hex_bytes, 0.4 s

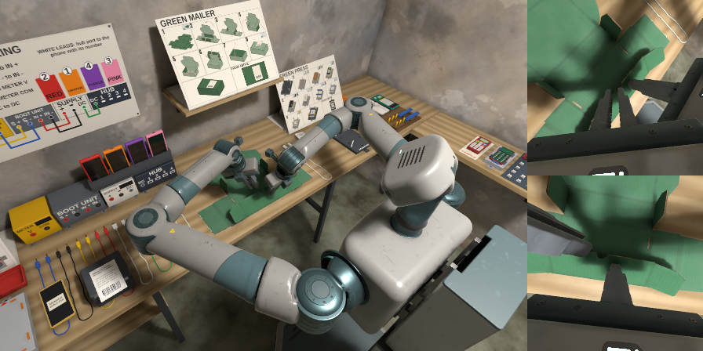R 51 914 806, -22 94 28, 79 0 62, 0. L -21 863 795, 32 90 28, 95 -31 -9, 13. Base. Camera 951, 2 71 70, 100 -2 0

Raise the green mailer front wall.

7FB7FC800800800800FEF6D0817760824813AF3D6A800800800
